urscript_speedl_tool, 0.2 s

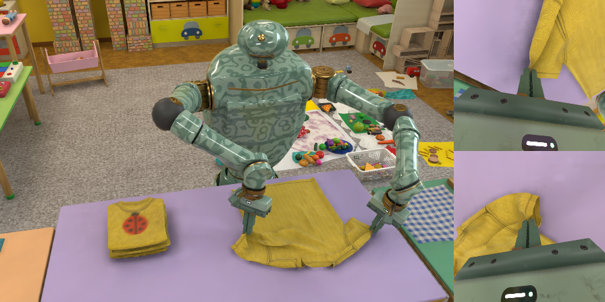R 56 887 907, -11 98 -17, -87 -1 49, 2. L 456 916 940, -19 97 18, -71 -26 66, 3. Base. Camera 1683, 0 55 83, 100 1 0

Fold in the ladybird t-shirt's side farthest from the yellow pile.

speedl(in_tool([-0.038, -0.032, 0.016, 0.00, -0.26, 0.00]), a=5) # right
rq_move(254) # right
speedl(in_tool([0.000, 0.000, 0.000, 0.00, 0.00, 0.00]), a=5) # left
rq_move(255) # left
set_base([0.000, 0.000, 0.00])
